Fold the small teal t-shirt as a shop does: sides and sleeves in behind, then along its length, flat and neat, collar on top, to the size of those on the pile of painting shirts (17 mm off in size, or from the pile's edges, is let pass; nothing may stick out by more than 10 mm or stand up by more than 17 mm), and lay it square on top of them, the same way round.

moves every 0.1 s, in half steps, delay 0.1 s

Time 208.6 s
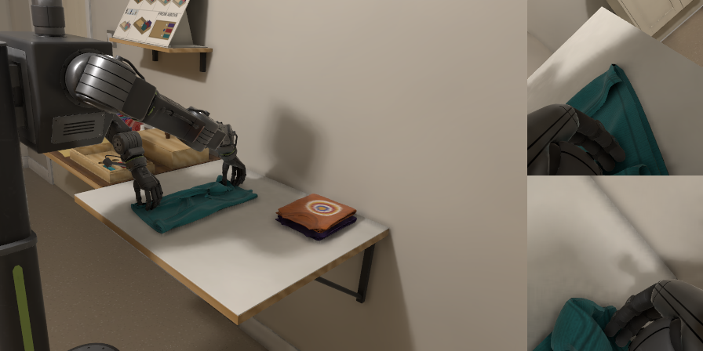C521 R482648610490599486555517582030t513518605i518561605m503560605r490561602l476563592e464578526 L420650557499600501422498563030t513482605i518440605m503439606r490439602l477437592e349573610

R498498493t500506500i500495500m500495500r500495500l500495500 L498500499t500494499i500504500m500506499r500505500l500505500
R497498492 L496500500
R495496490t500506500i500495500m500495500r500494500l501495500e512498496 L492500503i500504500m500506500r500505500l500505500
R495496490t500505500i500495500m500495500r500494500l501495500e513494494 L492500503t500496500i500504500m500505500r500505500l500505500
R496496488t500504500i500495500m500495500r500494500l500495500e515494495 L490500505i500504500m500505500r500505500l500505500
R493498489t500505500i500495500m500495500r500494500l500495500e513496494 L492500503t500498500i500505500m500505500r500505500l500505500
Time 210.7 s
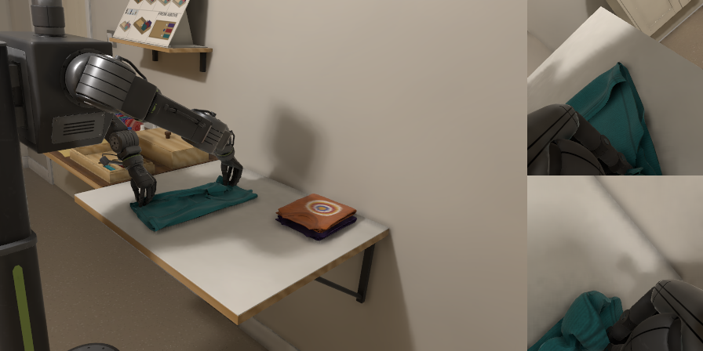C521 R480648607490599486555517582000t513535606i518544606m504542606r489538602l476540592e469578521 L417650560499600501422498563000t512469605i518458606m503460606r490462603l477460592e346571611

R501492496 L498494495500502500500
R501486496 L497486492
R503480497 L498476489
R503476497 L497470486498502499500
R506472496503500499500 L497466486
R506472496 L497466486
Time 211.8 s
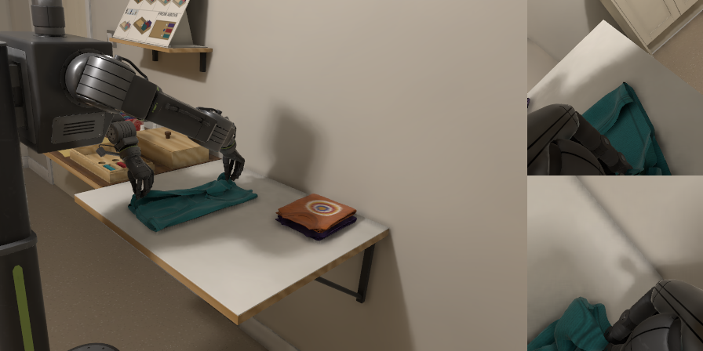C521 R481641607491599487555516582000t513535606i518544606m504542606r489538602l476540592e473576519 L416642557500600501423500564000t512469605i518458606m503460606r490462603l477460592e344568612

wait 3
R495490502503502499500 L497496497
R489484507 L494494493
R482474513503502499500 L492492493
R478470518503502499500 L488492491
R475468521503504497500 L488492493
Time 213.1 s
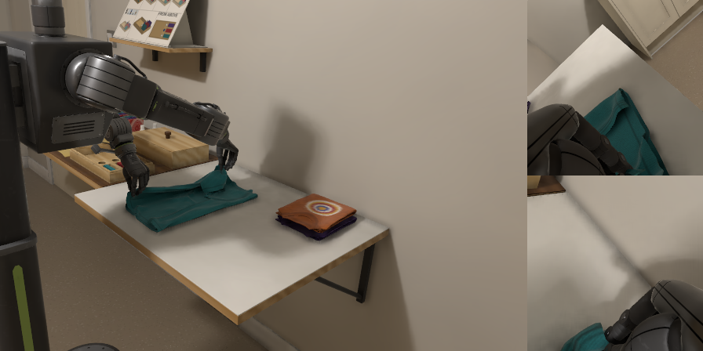C521 R475634613492599490558513581000t513535606i518544606m504542606r489538602l476540592e470573524 L413639556500600501424500564000t512469605i518458606m503460606r490462603l477460592e340567612

R465504530505506498500 L484496492
R466508528505506498500 L484498492
R470510523503506497500 L486498492500500500500
R474510518 L488500493
R483506511 L491500495
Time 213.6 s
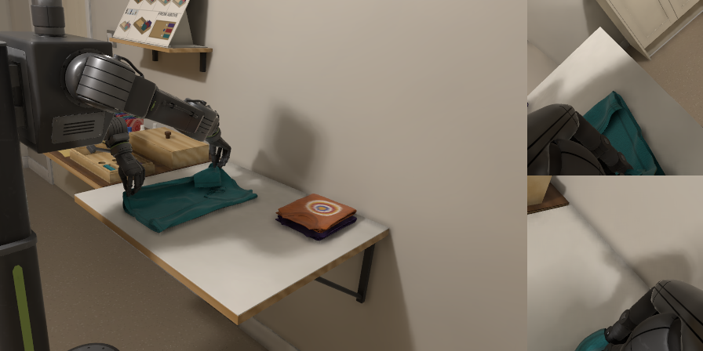C521 R468635620493600493561510578000t513535606i518544606m504542606r489538602l476540592e461572530 L410639555500600500424500564000t512469605i518458606m503460606r490462603l477460592e338567612

R490502505503502499500
hold
hold
hold
hold
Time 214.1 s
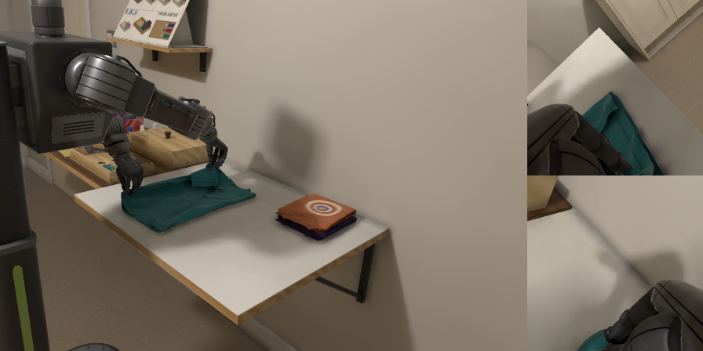C521 R466636622494600494562509578000t513535606i518544606m504542606r489538602l476540592e458572532 L408639554500600500423500564000t512468605i518457606m503460606r490462603l477460592e337567611

R505494491 L502498494
R512488485 L508498490500502500500
R519484479e535494487 L512498485
R522480476 L515500482500504500500
R526484471 L518502481
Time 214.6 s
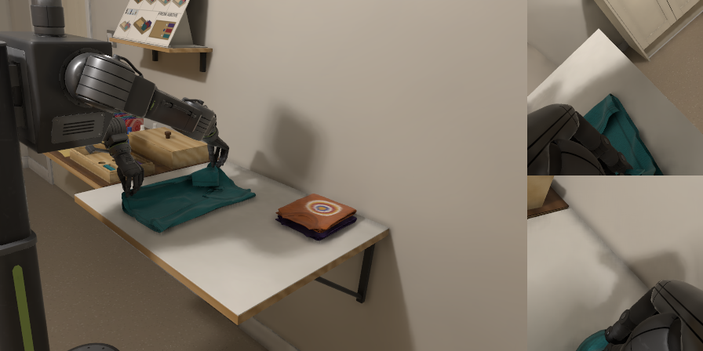C521 R468634620494600494562508578000t513535606i518544606m504542606r489538602l476540592e461572530 L410639553500600500424500565000t512468605i518457606m503460606r490462603l477460592e338568611

R529486468 L519504479500504500500
R532496465 L519506477
R536504462 L519510477
R536514462 L519514477501502498500
R535522464 L521516478
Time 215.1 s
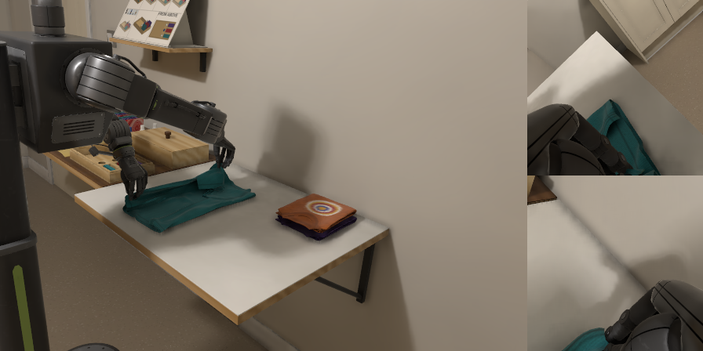C521 R474633614494600494562508578000t513535605i518544606m504542606r489538602l476540592e469573525 L413640550500600500425500567000t512468605i518457606m503460606r490462603l477460592e343571611

R532528465 L519518479500502500500
R529534468 L518520481500502500500
R523538472 L515522484500504500500
R519538479 L513522483
R513538483 L509522486
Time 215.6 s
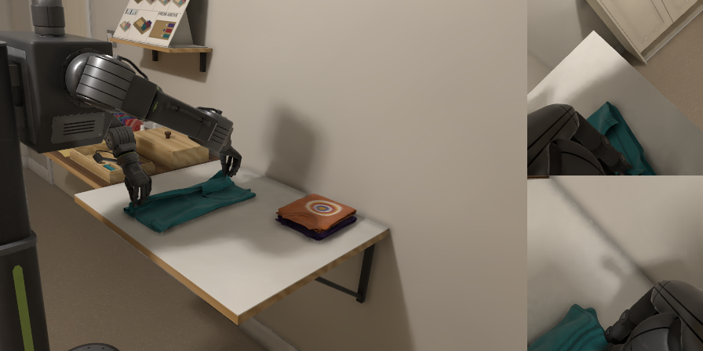C521 R480639609494600494562508578000t513535605i518544606m504542606r489538602l476540592e474576519 L417644546500600500427500568000t512468605i518457606m503460606r490462603l477460592e348575610

R509538486 L506522489500504500500
R508534490 L505520493
R505530493 L502518494
R502520494 L502512494
hold
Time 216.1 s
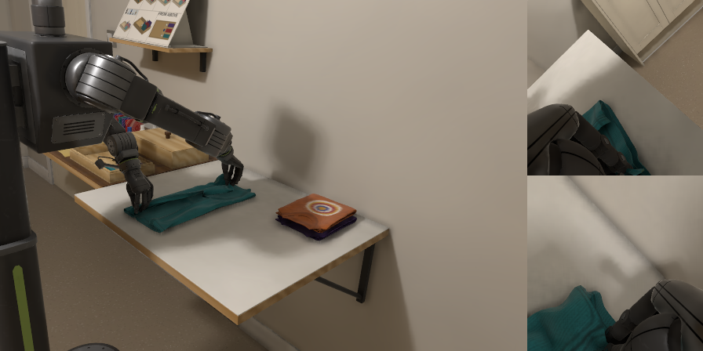C521 R481647607494600494562509578000t513535605i518544606m504542606r489538602l476540592e473579518 L418648545500600500428500569000t512468605i518457606m503460606r490462603l477460592e351577608

hold
hold
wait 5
Rt505539476i497477488m501490494r500502501l500501500 Lt506462477i497522488m502511493r500499500l500499500
Rt502521489i499491496m500499497r499508501l499508501 Lt503478489i499508496m501501496r499493500l498493501
Rt500498498i499505499m501510500r500511501l500514500 Lt501499498i500494499m500488500r499486500l499488501
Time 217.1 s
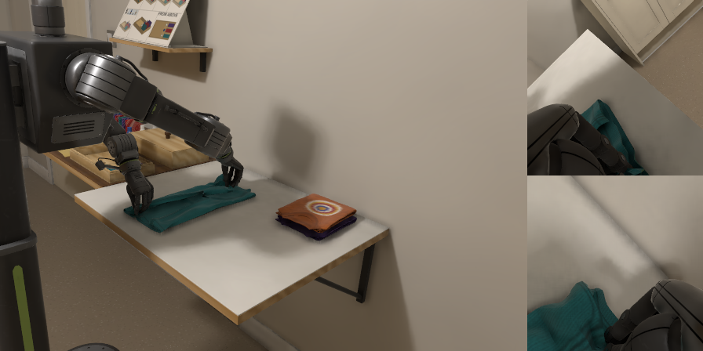C521 R481647607494600494562509578000t513535605i518544606m502541605r489538602l476540592e472579518 L418649545500600500428500569000t512468605i518457606m503460606r490462603l477460592e351578608

Rt500488499i499512500m501512500r500512500l500514500 Lt500508499i499487500m501487499r500488500l501488500
Rt500485500i499511499m501512501r501507499 Lt500511500i499488499m501488499r501493499l501490500
Ri500507499m501507500r500507499l501505499 Lt500510501i499492500m500494500r501495500l500494499
Rt500496500i500501499m501502500r500504500 Lt500503501i500499500m500499500r500496500l500497499
Ri500499500
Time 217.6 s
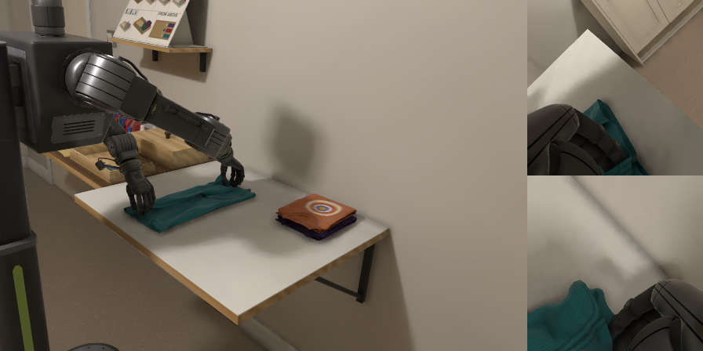C521 R482647607494600494562509578019t513524604i518556605m503555605r490552602l476556592e472579518 L418649545500600500428500569019t512476604i517444605m504444605r490448602l477445592e351578608

Rt500502500i500501500m500501500r500499500l500499500 Lt500495500r500503500l500503500
Rt501508499i500498500m500499500r500497500l500496500 Lt501490498i500503499m500502500l500504500
Rt501514496i500495498m500497499 Li500503499r500504500l500504500
Rt501515495i500493498m500496499 Lt500496499r500503500
Rt501509497r500498500 Lt500501500i500500501
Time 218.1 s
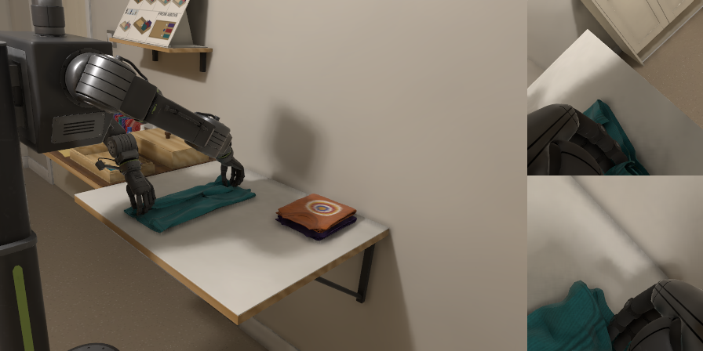C521 R482647607494600494562509578011t513530603i518554604m504554605r489552602l477554591e472579518 L418649545500600500428500569010t513469603i517447605m503446605r490449602l477447592e351578608

Rt500501500i500499500l500499500 L499498497l500501500
R499496497t500496502i500501501m500500501 L499496497t500502501i500499500r500501500
Rt499495502r500499500l500499500 Ll500501500
R501494498t499495502i500502501r500499500l500498500 L501496498
Rt499496502r500498500 L501496498t500501500
